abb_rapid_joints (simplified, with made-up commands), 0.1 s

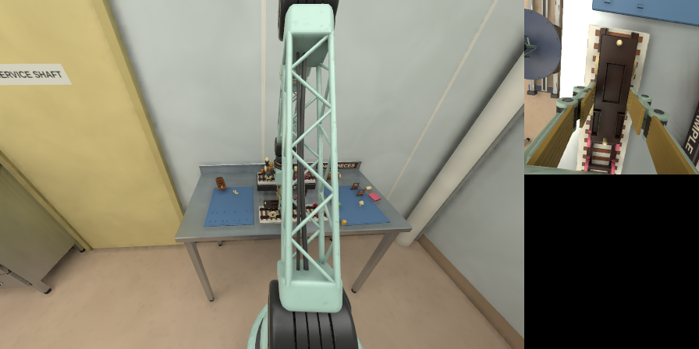R joints 56 35 125 -1 20 -94, 366 -508 1010, -1 0 -100, 63 -78 0, 55. Torso joints 244. Base. Camera 31 138 1691, 48 -67 -57, -81 -58 0
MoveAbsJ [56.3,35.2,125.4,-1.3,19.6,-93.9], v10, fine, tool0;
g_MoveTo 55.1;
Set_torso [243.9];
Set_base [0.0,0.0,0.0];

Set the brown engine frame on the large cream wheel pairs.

MoveAbsJ [56.3,36.6,125.3,-1.5,18.7,-93.2], v80, fine, tool0;
g_MoveTo 49.8;
Set_base [0.1,0.0,0.0];
